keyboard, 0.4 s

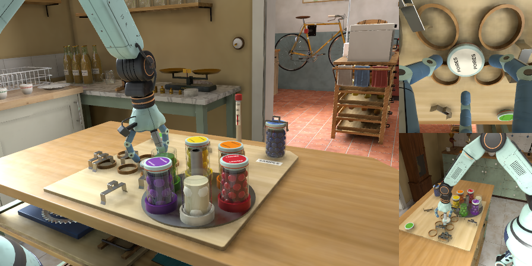R -140 328 859, 7 99 12, -49 -7 87, 79, tips 0 -47 147, 41 24 147, -41 24 147. Base. Camera 366, -1 30 95, 100 4 0

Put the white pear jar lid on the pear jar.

> f3
